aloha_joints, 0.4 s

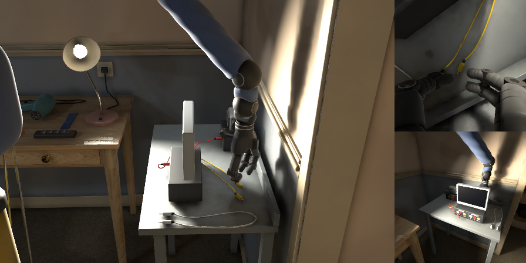R joints 103 101 116 81 52 1 172, -397 -832 53, 0 -3 -100, 8 -100 4, 24, tips 0 -24 158, 15 22 160, -15 22 160. Torso joints 880. Base. Camera -954 124 787, 55 -70 -46, -79 -62 0
[1.793, 1.760, 2.025, 1.415, 0.905, 0.014, 3.002, 0.15, 0.000, -0.024, 0.158, 0.015, 0.022, 0.160, -0.015, 0.022, 0.160, 0.880, 0.000, 0.000, 0.000]

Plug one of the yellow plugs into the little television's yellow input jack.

[1.629, 1.796, 2.247, 1.414, 0.850, 0.052, 3.002, 0.16, 0.000, -0.023, 0.158, 0.015, 0.022, 0.160, -0.015, 0.023, 0.160, 0.878, 0.000, 0.000, 0.000]
